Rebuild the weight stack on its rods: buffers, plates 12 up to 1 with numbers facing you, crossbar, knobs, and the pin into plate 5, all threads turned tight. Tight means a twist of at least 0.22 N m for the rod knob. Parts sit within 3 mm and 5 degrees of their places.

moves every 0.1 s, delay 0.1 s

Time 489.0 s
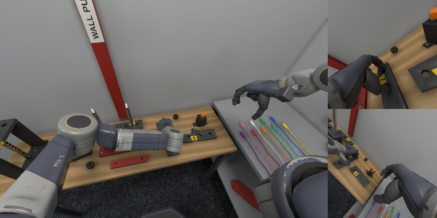C548 R571592332500600500454500589063t516507625i524586626m506586626r490540566l478539559e622565246 L504658351495598521520521404065t515491624i524411625m507412626r490460566l478461560e440584301 E488548

L500493500
L499487502t500506500
L499485501t500503500
L499490500t500498500
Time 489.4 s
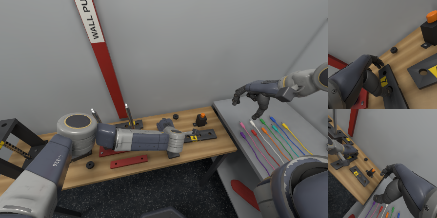C548 R571592332499600500454500589063t516507625i524586626m506586626r490540566l478539559e622565246 L504655350496598520520521404072t515499624i524411625m507412626r490460566l478461560e439583302 E488548

L499496499t500496500
hold
L499499499
hold
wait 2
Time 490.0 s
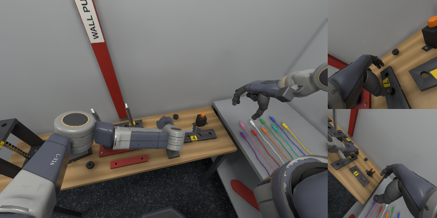C548 R571592332499600500454500589063t516507625i524586626m506586626r490540566l478539559e622565246 L504653351496598520520521404068t515495624i524411625m507412626r490460566l478461560e439582302 E488548

L494494493500501500500
L488488486499501500500e485491501
L481481478499502500500e476487500
L475475472498502500500e469484498
